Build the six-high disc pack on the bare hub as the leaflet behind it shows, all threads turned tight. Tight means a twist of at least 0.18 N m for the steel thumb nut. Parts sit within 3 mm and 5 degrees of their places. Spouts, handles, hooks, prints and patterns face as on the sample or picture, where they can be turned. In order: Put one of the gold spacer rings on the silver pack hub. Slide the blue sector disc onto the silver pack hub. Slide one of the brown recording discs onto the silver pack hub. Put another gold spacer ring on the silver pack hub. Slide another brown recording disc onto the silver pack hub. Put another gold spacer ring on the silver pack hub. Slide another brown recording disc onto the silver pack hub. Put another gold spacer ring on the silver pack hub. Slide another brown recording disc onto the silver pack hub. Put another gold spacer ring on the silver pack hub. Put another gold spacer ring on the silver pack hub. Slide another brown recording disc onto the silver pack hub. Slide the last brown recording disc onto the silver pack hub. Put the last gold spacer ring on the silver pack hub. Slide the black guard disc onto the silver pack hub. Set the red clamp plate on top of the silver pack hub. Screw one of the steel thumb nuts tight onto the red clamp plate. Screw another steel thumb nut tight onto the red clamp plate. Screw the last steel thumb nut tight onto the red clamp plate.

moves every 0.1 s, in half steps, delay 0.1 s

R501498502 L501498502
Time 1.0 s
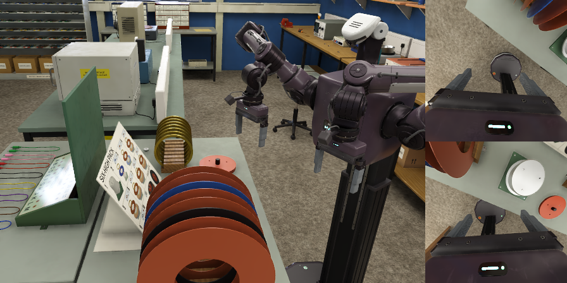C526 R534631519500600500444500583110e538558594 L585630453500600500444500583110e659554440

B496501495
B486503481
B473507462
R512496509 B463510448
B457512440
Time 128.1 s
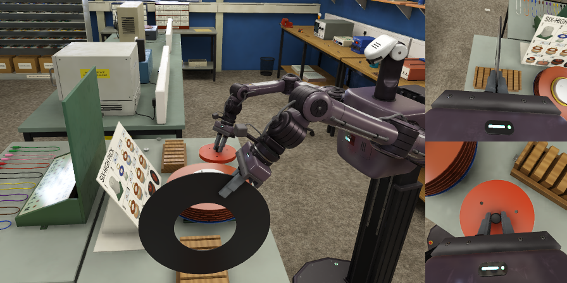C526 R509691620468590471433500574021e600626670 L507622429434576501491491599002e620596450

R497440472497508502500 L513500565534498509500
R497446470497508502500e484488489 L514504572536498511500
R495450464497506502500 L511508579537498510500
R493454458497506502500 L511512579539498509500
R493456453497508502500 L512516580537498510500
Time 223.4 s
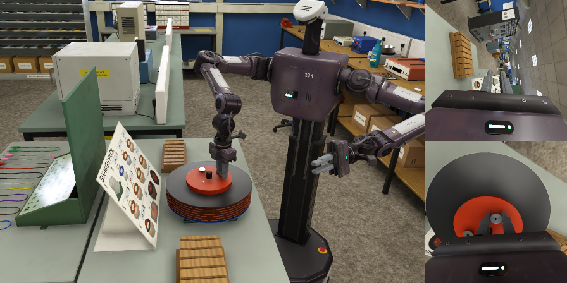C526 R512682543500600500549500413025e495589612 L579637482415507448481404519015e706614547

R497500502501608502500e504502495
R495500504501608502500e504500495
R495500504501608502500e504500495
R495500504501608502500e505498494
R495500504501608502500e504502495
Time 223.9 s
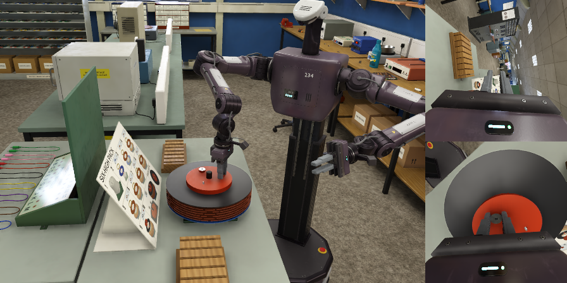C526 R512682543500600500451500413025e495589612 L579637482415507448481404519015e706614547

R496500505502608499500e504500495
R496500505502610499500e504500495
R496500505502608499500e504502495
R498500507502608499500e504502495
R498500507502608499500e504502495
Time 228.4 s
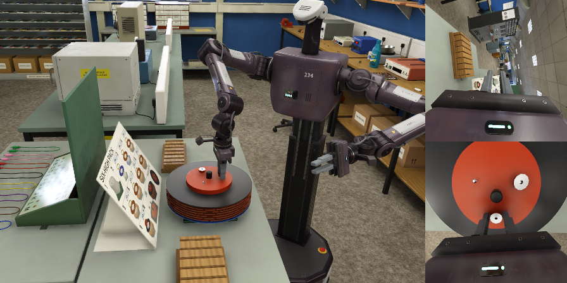C526 R512682543500600500467500594032e502576609 L579637482415507448481404519015e707613547

hold
hold
R501500504500504500468
R501500504500510500500
R500498503500522500500
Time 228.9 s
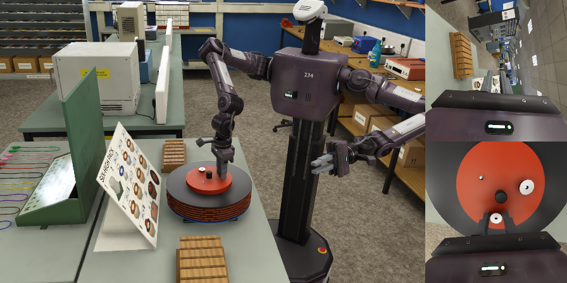C526 R512682543500600500465500594032e502576609 L579637482415507448481404519015e707614547

R500498503500536500500
R500500503500566500500
R498500504498594501500
R500500503498606501500
R500500503500608500500
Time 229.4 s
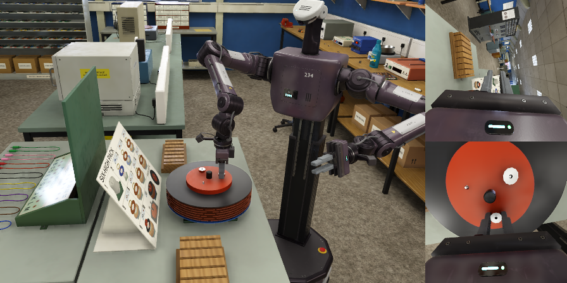C526 R512682543500600500515500599023e500580610 L579637482415507448481404519015e707613547

R500500503498608501500
R500500503498608501500
R500500503498608501500
R500500503500608500500
R498500504500608500500e500508497
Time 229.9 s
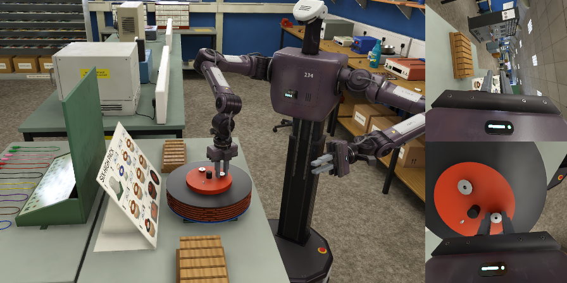C526 R512682543500600500593500538023e496587612 L579637482415507448481404519015e707613547

R498500504500610500500
R498500504501610502500e504502495
R497500502501608502500e505498494
R497500502501608502500e505498494
R498500504501608502500e504502495
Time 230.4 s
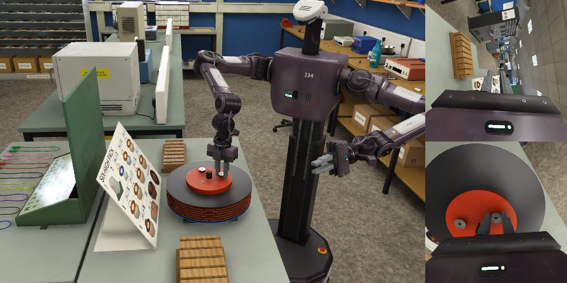C526 R512682543500600500580500440023e495589612 L579637482415507448481404519015e707614547

R498500504501608502500e505498494
R498500504501608502500e505498494
R498500504500608500500e506502491
R498500504500610500500e504506492
R498500504502610499500e506504491
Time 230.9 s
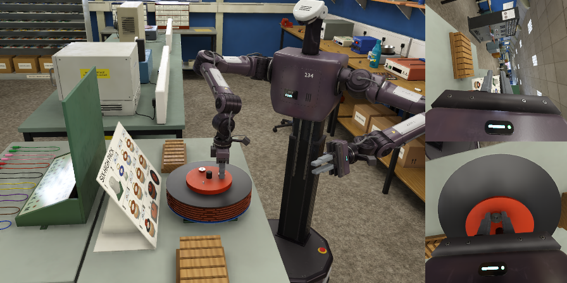C526 R512682543500600500489500401023e495589612 L579637482415507448481404519015e707614547

R498500504502608499500e504502495
R498500504502608499500e505498494
R498500504502608499500e506504491
R498500504502608499500e504502495
R498500504500610500500e502504496
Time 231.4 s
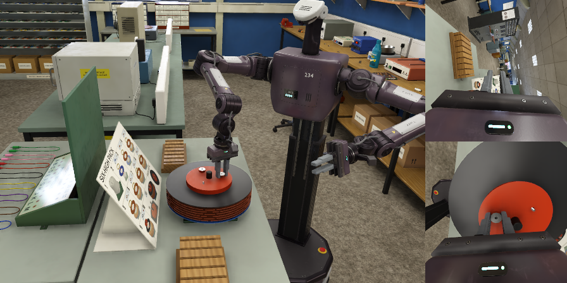C526 R512682543500600500409500459023e495589612 L579637482415507448481404519015e707614547

R498502504500610500500e504502495
R498502504500608500500e502504496
R498502504499608498500
R498502504499600498500e498522497
R498502504499562498500
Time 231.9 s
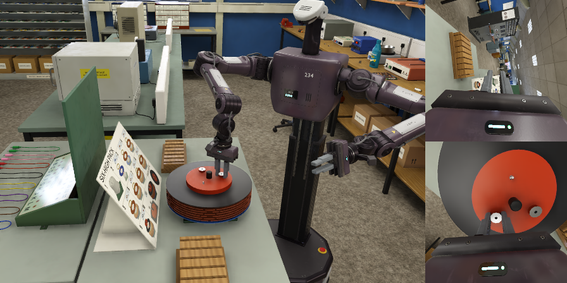C526 R512682543500600500425500566023e495591612 L579637482415507448481404519015e706614547

R498502504499522498500
hold
hold
R498500504500492500510
R498500504500480500508
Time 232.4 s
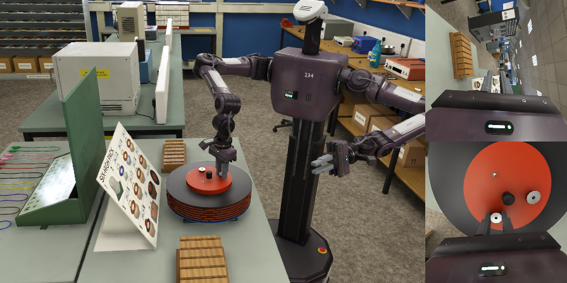C526 R512682543500600500438500579023e495592612 L579637482415507448481404519015e706614547

R498500504499448498500
R498500504500414500500e508482494
R500498503500398500500
R504496502500396500500
R502498503500396500500e513478490
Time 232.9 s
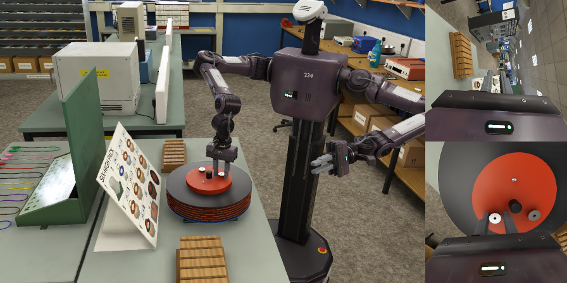C526 R511682543500600500405500532031e496588612 L579637482415507448481404519015e706614547

R500498503500398500500
R500498503499398498500
R500500503499396498500e516476491
R500498503500396500500
R500498503500398500500e508494491
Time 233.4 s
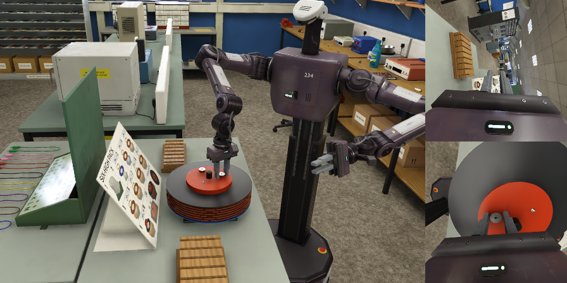C526 R512682543500600500421500438031e498582611 L579637482415507448481404519015e707614547

R500498503500398500500e500504497
R498500504500398500500e502502496
R500500503500396500500e502504496
R500498503500396500500e502504496
R500498503500396500500e500504497
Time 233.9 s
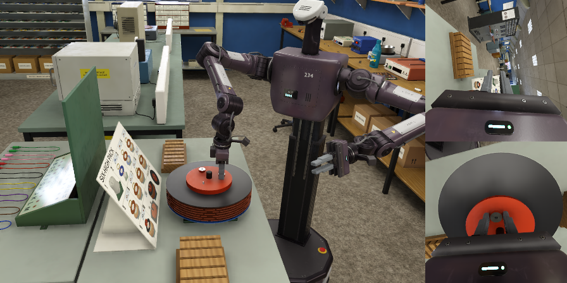C526 R512682543500600500508500400031e499581610 L579637482415507448481404519015e707614547

R501498504500398500500
R500500503499398498500e503498498
R500498503499396498500e499508498
R500498503500398500500
R500500503498398501500e502504496
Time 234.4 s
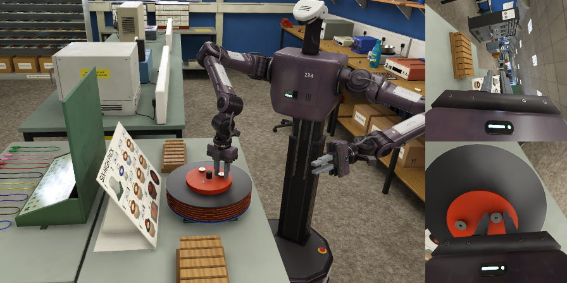C526 R512682543500600500588500452031e499580611 L579637482415507448481404518015e707614547

R500498503500396500500e499506498
R499498506500396500500e500504497
R500498503500396500500e502504496
R500500503500398500500
R500500503499398498500e504500495
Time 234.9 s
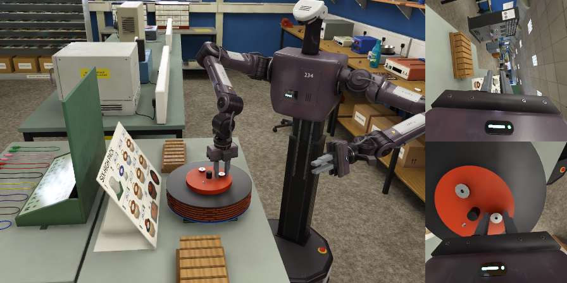C526 R512682543500600500588500547031e499580611 L579637482415507448481404519015e707614547

R500498503500396500500e502502496
R498500504500396500500e501508494
R500498503500396500500
R500498503500398500500
R501498502500404500500
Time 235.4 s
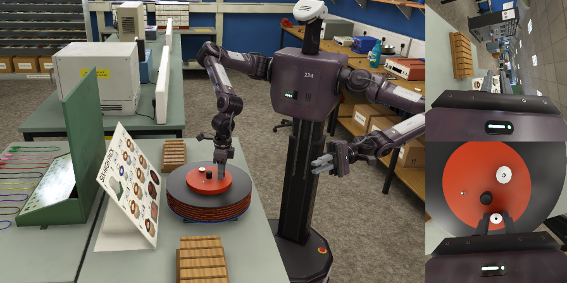C526 R512682543500600500510500600031e500579610 L579637482415507448481404519015e707614547

R501500504500440500500
hold
hold
hold
R500498503500504500469
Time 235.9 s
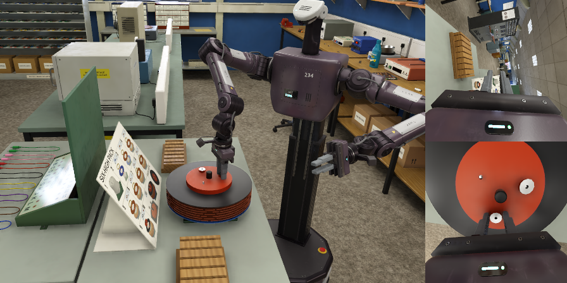C526 R512682543500600500465500594031e502576610 L579637482415507448481404519015e707614547

R501498504500510500500
R501498504500520500500
R500500503500536500500
R499500506500566500500
R499500506500594500500
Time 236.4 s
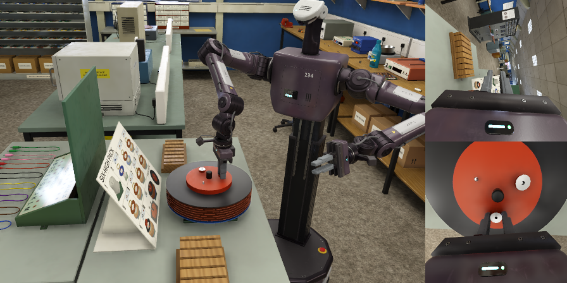C526 R512682543500600500480500598025e501577610 L579637482415507448481404519015e707614547

R499500506500606500500
R499500506500608500500
R499500506500608500500
R499500506500610500500
R499500506500608500500
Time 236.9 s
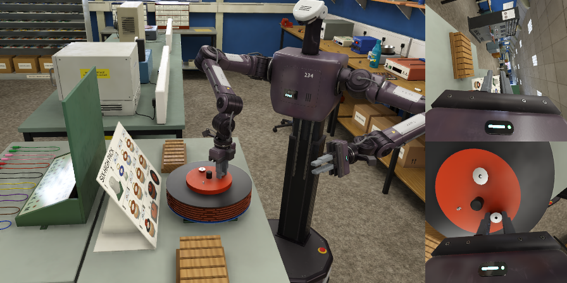C526 R512682543500600500577500564025e496586612 L579637482415507448481404519015e707613547

R499500506500608500500
R499500506500608500500e500508497
R499500506500608500500
R499500506500608500500e504500495
R499500506500608500500
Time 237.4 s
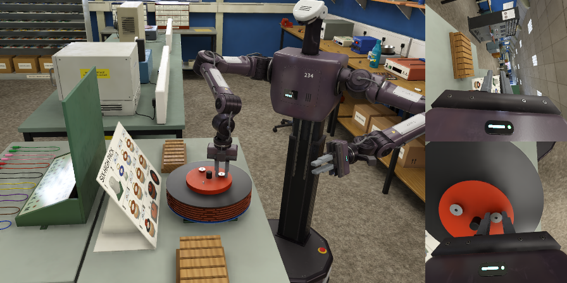C526 R512682543500600500594500466025e495589612 L579637482415507448481404518015e707613547

R499500506500608500500e505498494
R499500506500608500500
R499500506500608500500e505498494
R499500506500610500500
R499500506500608500500e504500495
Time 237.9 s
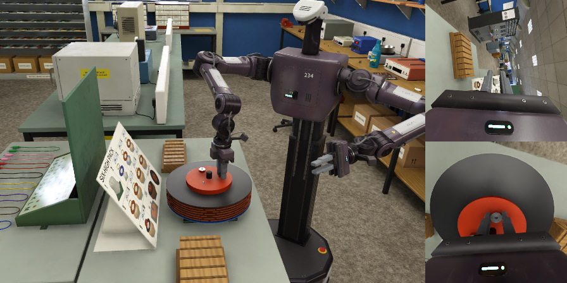C526 R512682543500600500529500404025e495589612 L579637482415507448481404518015e707614547

R501500504500608500500
R501500504500608500500e505496494
R501500504500608500500
R501500504500608500500e505498494
R499500506500608500500
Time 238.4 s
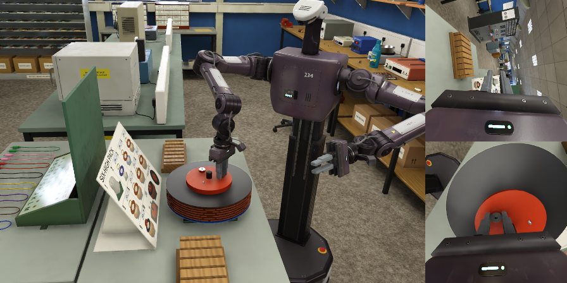C526 R512682543500600500433500426025e495589612 L579637482415507448481404519015e707613547

R499500506500608500500e504500495
R499500506500608500500
R501500504500608500500e505498494
R501500504500610500500
R501500504500610500500e499518496
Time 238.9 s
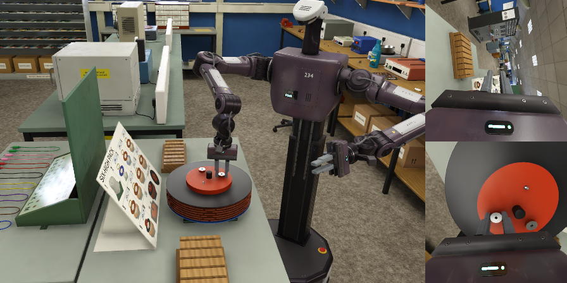C526 R512682543500600500402500520025e495589612 L579637482415507448481404519015e707614547

R499500506500600500500
R499500506500562500500
R499500506500522500500
hold
hold
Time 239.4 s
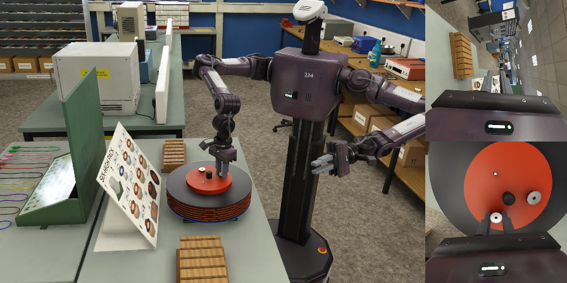C526 R512682543500600500437500578025e494593613 L579637482415507448481404519015e707613547

R498500504500496500510
R499498506502484499507
R499498506500448500500e508486491
R499498506500414500500
R500498503500400500500
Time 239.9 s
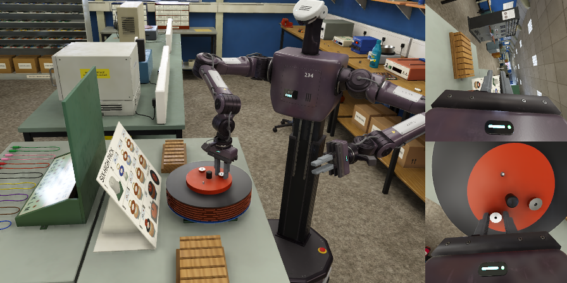C526 R512682544500600500419500558032e495591613 L579637482415507448481404519015e707613547

R501498502500398500500e513476490
R500498500500398500500
R500498500500398500500
R500500503500400500500
R499498506500400500500e514476492
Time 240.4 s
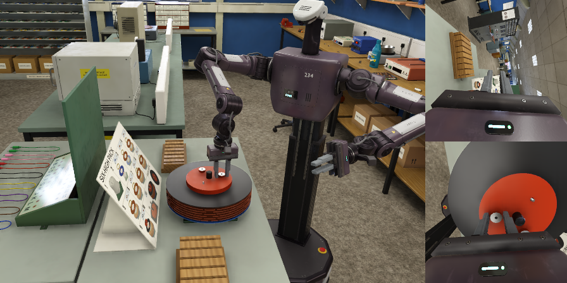C526 R512682543500600500406500466032e497585611 L579637482415507448481404518015e707614547

R499498506500398500500
R500498503500406500500e508492494
R500500503500442500500
hold
hold
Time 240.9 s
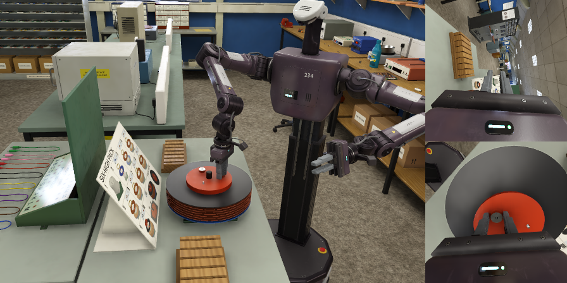C526 R512683544500600500454500411032e499581611 L579637482415507448481404519015e707614547

R500498503
R500498503500500500468
R500498503500504500500
R500498503500510500500
R500500503500520500500
R500500503500536500500
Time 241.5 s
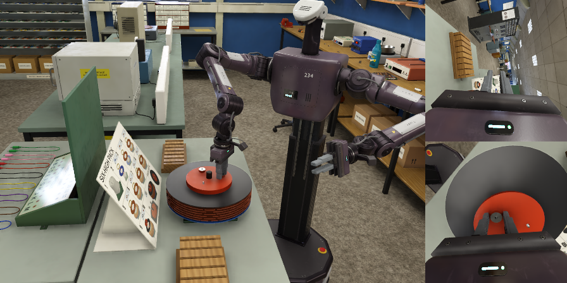C526 R512682543500600500449500414026e499581611 L579637482415507448481404519015e707614547

R500500503500564500500
R500500503500588500500
R500500503500598500500
R500500503498594501500e494522499
R500500503498570501500
